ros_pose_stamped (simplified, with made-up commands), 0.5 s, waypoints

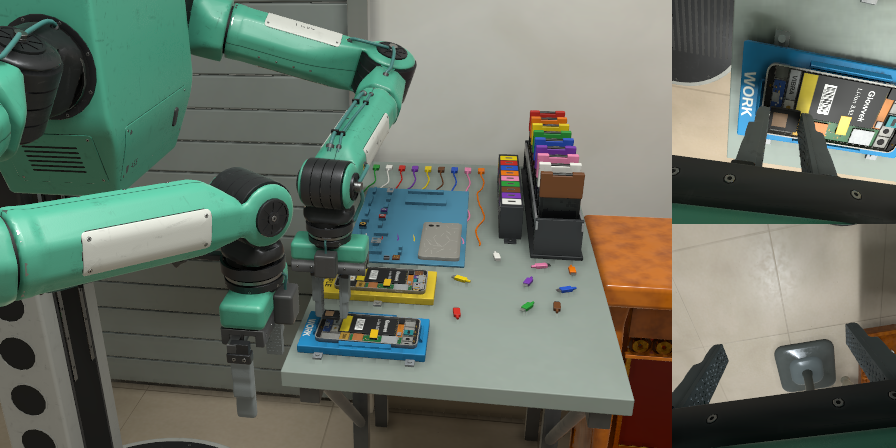R 395 -361 149, 0 0 -100, 0 100 0, 110. L 416 -54 56, -1 1 -100, 100 0 -1, 27. Base. Camera 626 -1063 666, -18 89 -41, 98 18 -3
right_pose: {position: {x: 0.3947, y: -0.3611, z: 0.1487}, orientation: {x: 0.000, y: -1.000, z: -0.001, w: 0.002}}
right_gripper: {position: 0.1100}
left_pose: {position: {x: 0.4157, y: -0.0537, z: 0.0556}, orientation: {x: -0.706, y: -0.708, z: 0.000, w: 0.006}}
left_gripper: {position: 0.0268}
base: {forward: 0.0000, left: 0.0000, turn_left: 0.000}

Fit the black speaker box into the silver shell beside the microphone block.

right_pose: {position: {x: 0.3946, y: -0.3603, z: 0.1488}, orientation: {x: 0.000, y: -1.000, z: -0.001, w: 0.002}}
left_pose: {position: {x: 0.4142, y: -0.0733, z: 0.0385}, orientation: {x: -0.706, y: -0.708, z: 0.001, w: 0.003}}
left_gripper: {position: 0.0247}
